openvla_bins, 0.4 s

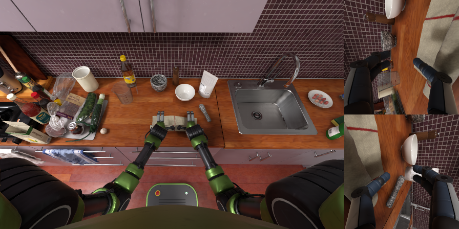R 114 16 982, 0 -60 80, 0 -80 -60, 48, tips 0 -34 146, 12 32 147, -12 32 147. L -70 18 980, -1 -60 80, 1 80 60, 49, tips 0 34 146, 12 -32 147, -12 -32 146. Base. Head 0 60. Camera 1828, 0 -50 -87

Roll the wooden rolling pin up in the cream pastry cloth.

128 146 118 128 128 128 99 128 128 128 128 128 128 128 128 128 128 147 118 128 128 128 100 128 128 128 128 128 128 128 128 128 128 128 128 128 128
